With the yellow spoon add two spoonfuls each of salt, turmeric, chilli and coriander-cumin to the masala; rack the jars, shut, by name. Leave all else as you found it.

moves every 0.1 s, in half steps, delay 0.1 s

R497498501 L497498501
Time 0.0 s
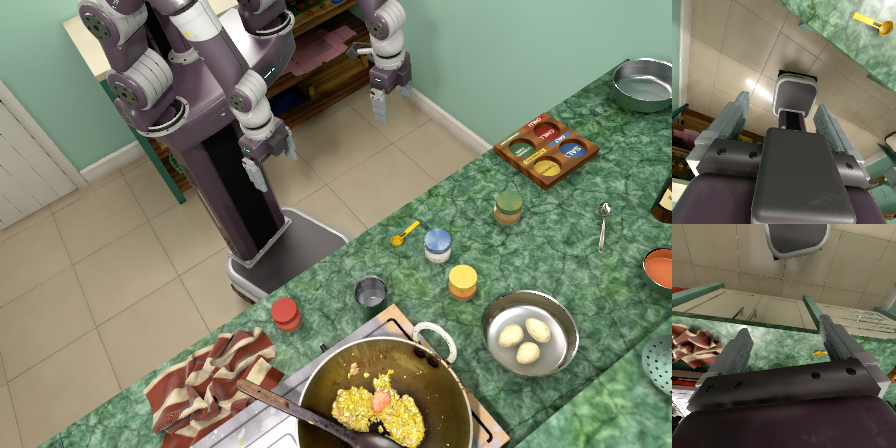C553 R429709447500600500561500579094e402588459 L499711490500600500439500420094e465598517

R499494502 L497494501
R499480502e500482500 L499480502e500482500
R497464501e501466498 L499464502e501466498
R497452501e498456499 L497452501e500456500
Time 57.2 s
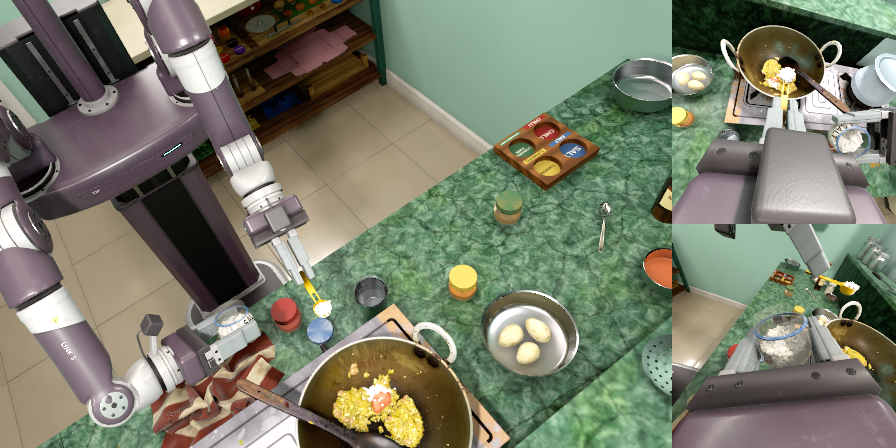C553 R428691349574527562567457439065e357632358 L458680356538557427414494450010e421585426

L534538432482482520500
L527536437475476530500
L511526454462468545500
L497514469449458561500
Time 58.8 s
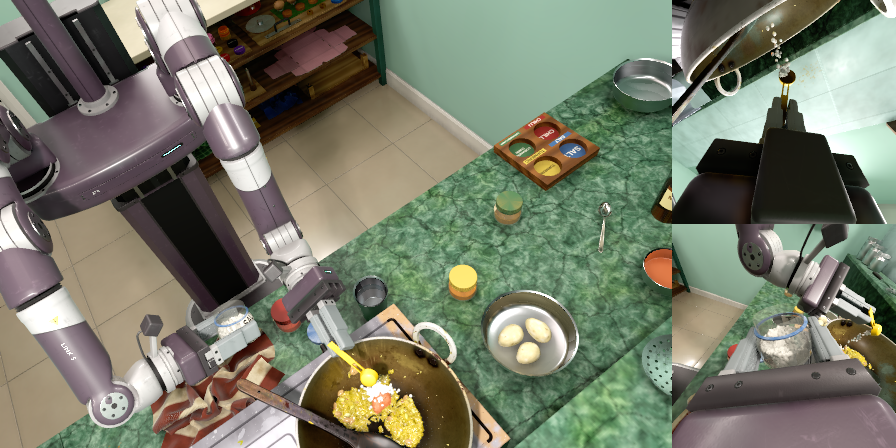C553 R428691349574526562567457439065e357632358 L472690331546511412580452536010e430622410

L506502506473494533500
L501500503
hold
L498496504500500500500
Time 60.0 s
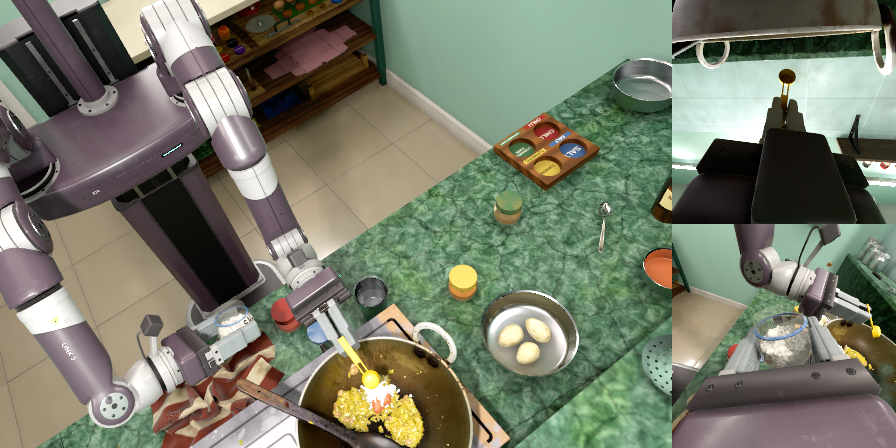C553 R428691349574526562567457439065e357632358 L473690331548506412586476545010e430624409

hold
L487492507523506469500
L474486511549510440500
L468484512559516425500
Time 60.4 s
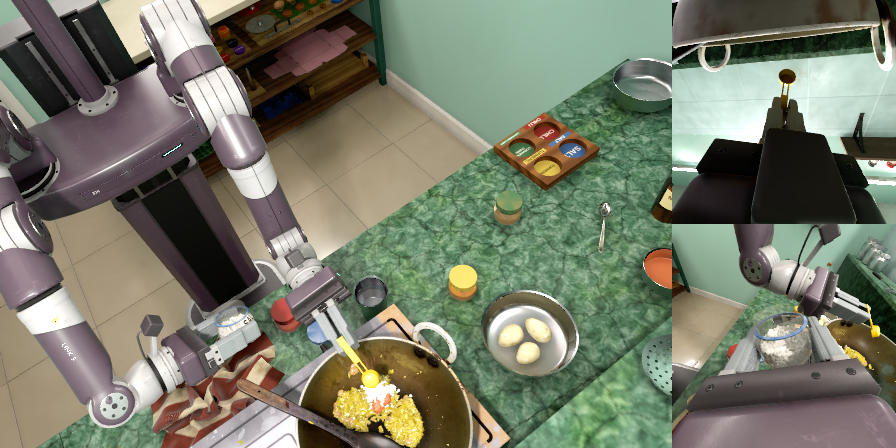C553 R428691349574526562567458439065e357632358 L471689332546510412582457539010e429620410

L469486515564520419500
L471492521565524417500
L473494524563528418500
L477494526563532418500
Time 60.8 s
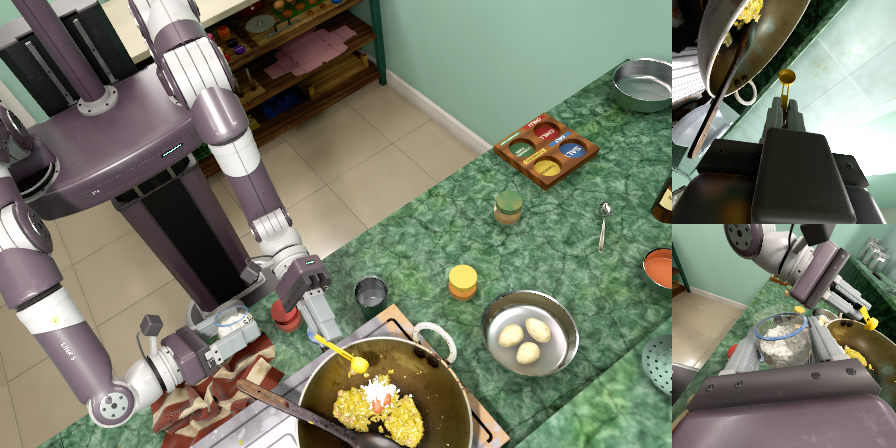C553 R428691349574526562567457439065e357632358 L465687336543526413542409494010e426608413

L481492531559532421500
L483494541547528434500
L481506551537524449500
L478540565529520459500
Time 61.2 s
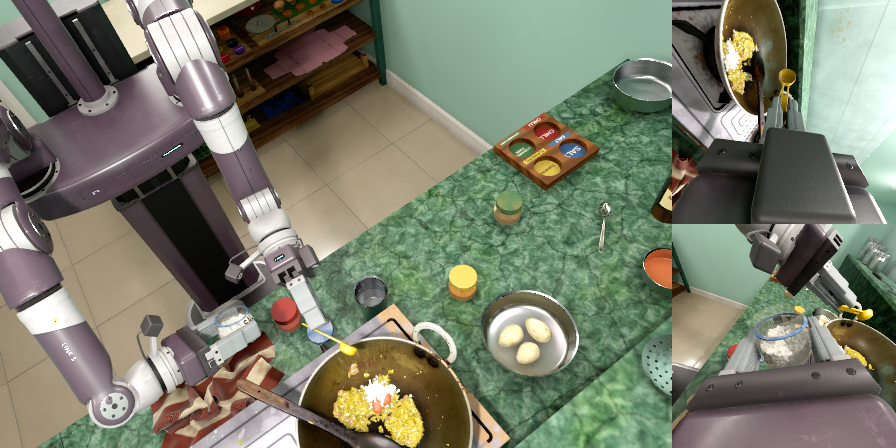C553 R428691349574526562567457439065e357632358 L460687343541538417486413453010e424600417

L475574575523516462500
L475588580521514466500
L477590581521514466500e516568484
L476588582523516467500e516574484
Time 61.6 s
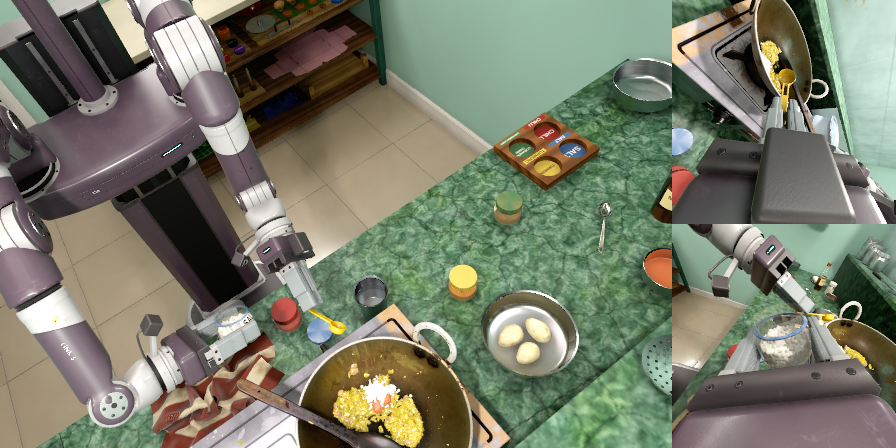C553 R428691349574526562567457439065e357632358 L455702359541542419457431442010e426612415

L473588583523516467500
L473588583523514467500
L475586584523514467500
L475586584522516468500
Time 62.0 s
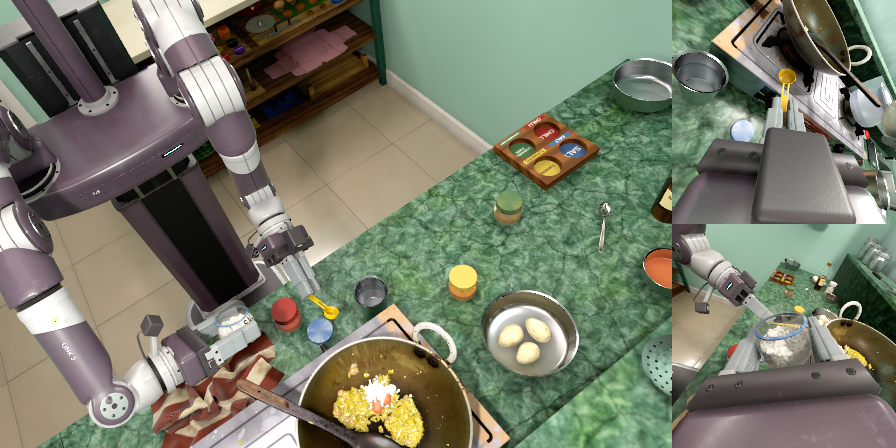C553 R428691349574526562567457439065e357632358 L449722377543545422435455438010e428630415

L475586584523516469500
L475586584524514468500
L478586579524514468500
L486588556521512473500
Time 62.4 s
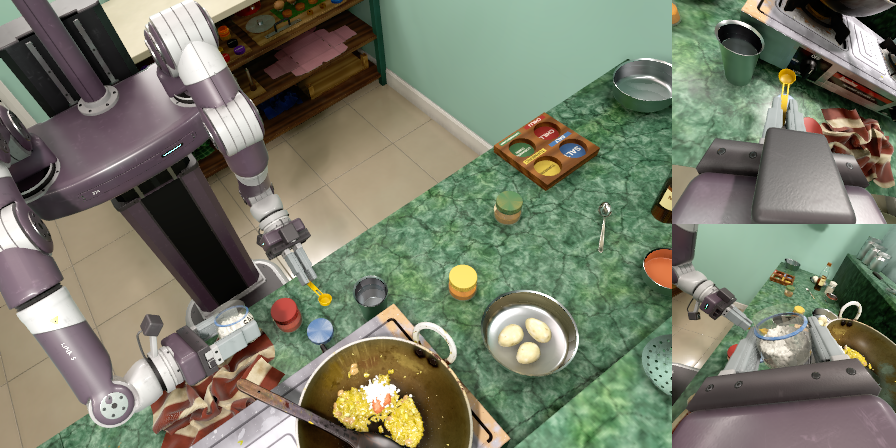C553 R428691349574527562567457439065e357632358 L444742395545548425420484442010e429651420

L494586531518510480500
L500566513510506490500
L499540506505502498520
L499518502
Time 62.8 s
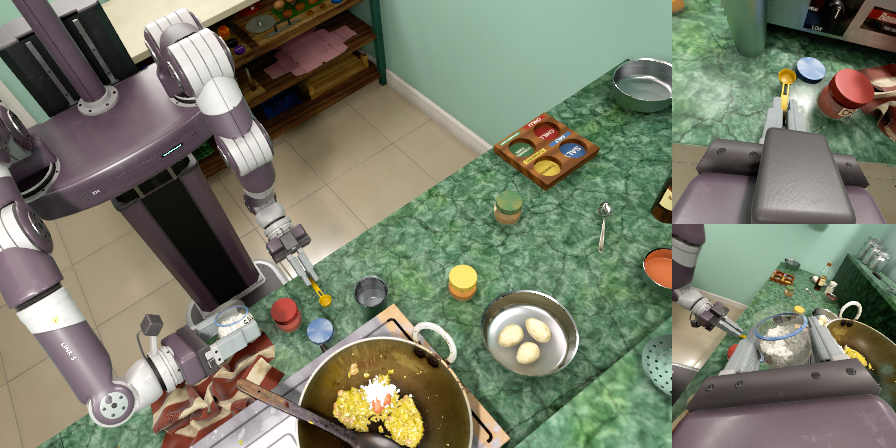C553 R428691349574526562567457439065e357632358 L443758401547550427416500446015e428665424

L497504501
hold
hold
hold
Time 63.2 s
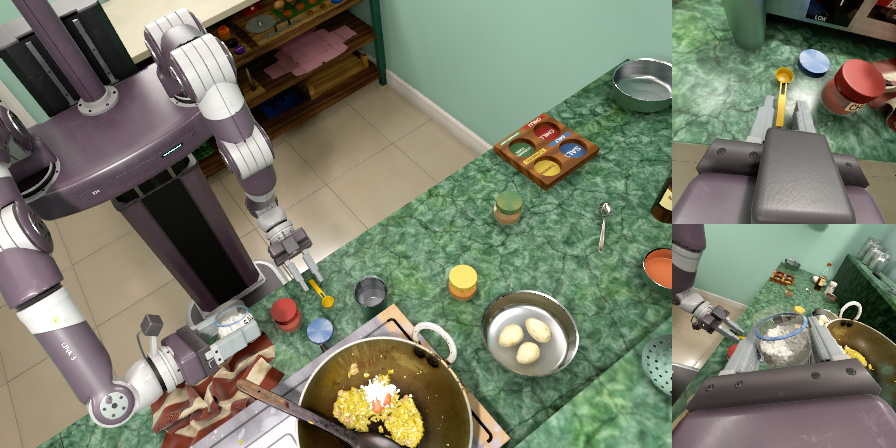C553 R428691349574526562567457439065e357632358 L442760401546551427416500446030e427665424

hold
hold
hold
hold
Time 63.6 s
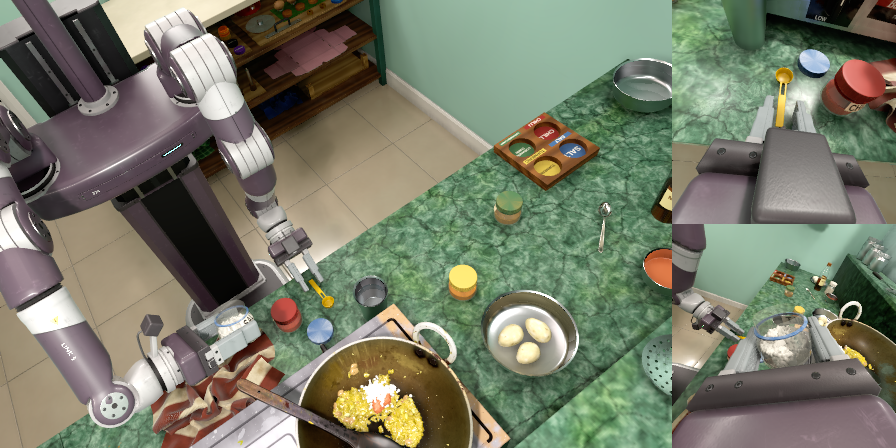C553 R428691349574526562567457439065e357632358 L442760401546551428416500446030e427665424

L499476502
L504454497501500503500
L521446482514496512500
L538446464527492521500
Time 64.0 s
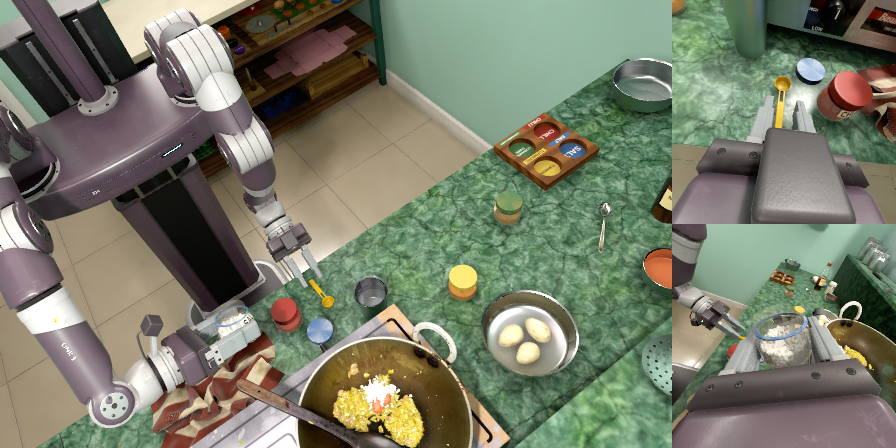C553 R428691349574526562567457439065e357632358 L445752399545556430416499445030e430654421

L540450447537492532500
L532458438544494537540
L510460428548500537540
L487464423549506536540
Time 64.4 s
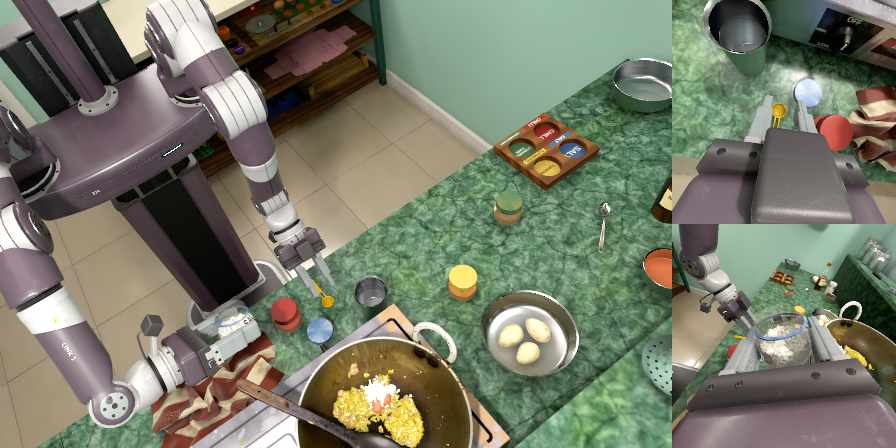C553 R428691349574526562567458439065e357632358 L451743386529583453419496442063e433625414

L477474426551506532519
L475490437550506529500
L479528464548500528500
L487560491544496524500
